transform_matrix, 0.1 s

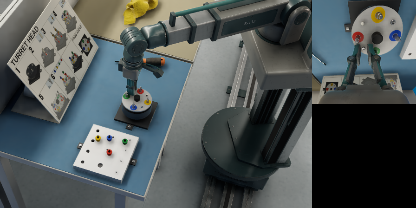R 608 179 889, 0 0 -100, 40 92 0, 15. Camera 724 1187 2065, -13 -62 -78, -99 12 7
matrix: -0.917 0.399 -0.004 0.608 0.399 0.917 -0.001 0.179 0.004 -0.003 -1.000 0.889; gripper: 0.015

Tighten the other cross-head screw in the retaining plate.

matrix: -0.997 -0.078 -0.003 0.608 -0.078 0.997 -0.003 0.179 0.004 -0.003 -1.000 0.888
